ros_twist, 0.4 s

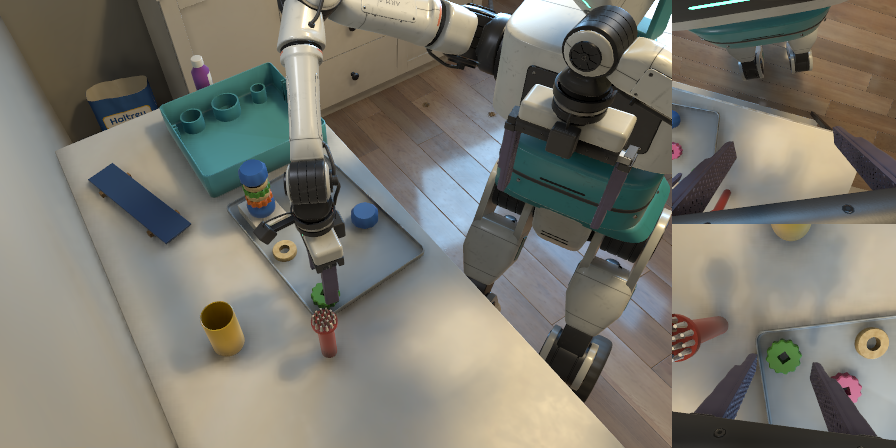R 478 -286 63, 0 -1 -100, -56 -83 1, 70. L 305 16 294, 0 0 -100, 0 100 0, 128. Base. Camera 915 126 946, -49 -41 -77, -57 82 -7

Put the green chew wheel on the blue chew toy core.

right_twist: {linear: {x: 0.001, y: 0.000, z: -0.010}, angular: {x: 0.00, y: 0.00, z: 0.00}}
right_gripper: {position: 0.070}
left_twist: {linear: {x: 0.000, y: 0.000, z: 0.000}, angular: {x: 0.00, y: 0.00, z: 0.00}}
left_gripper: {position: 0.128}
cmd_vel: {linear: {x: 0.000, y: 0.000}, angular: {z: 0.000}}
